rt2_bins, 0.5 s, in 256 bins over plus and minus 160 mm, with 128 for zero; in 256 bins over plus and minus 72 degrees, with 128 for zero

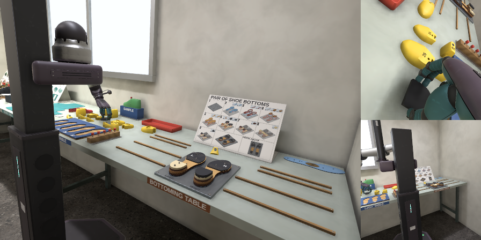R 443 367 35, 0 0 -100, -2 -100 0, 49, tips 15 12 125, 24 75 125, 6 75 125, -10 40 61, -22 40 56. Base. Camera -353 -884 378, 78 58 -23, 61 -79 7

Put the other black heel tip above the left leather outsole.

0 114 62 165 128 128 128 165 128 128 128 128 128 128 128 128 128 128 129 127 129 128 127 128 128 128
